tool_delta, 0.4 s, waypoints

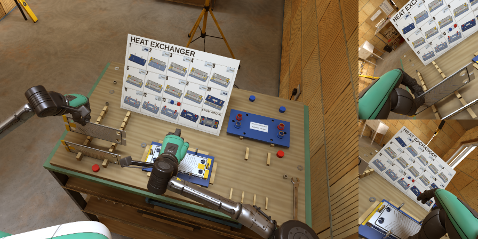R 0 761 426, 7 95 29, 25 -30 92, 89, tips 15 -5 124, 24 99 125, 6 100 125, -10 41 64, -22 40 58. L -287 726 517, -1 100 -6, -25 -6 -97, 0, tips 16 -40 123, 23 -52 125, 8 -52 124, -9 -40 60, -21 -40 54. Base. Camera 907, 3 81 59, 100 -4 0

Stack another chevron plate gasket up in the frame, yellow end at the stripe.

R592520475429500500501t500501500i500500500m500500500r499499502l500500500 L564450484472500500500t504467482i497518491m497515491r500499497l500500499 B500500500
